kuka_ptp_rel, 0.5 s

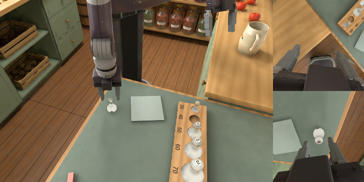R joints 33 33 53 78 1 17 -1, 361 -380 84, 0 1 -100, -53 -85 0, 49. L joints -15 16 25 119 1 -6 -1, 439 88 247, 41 -11 -91, -26 -97 0, 94. Torso joints 804. Camera 844 -586 657, -57 39 -73, 56 83 0

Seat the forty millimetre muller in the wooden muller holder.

R: PTP_REL {A1 0.01, A2 3.78, A3 0.30, A4 -2.44, A5 -0.01, A6 -1.62, A7 -0.02}
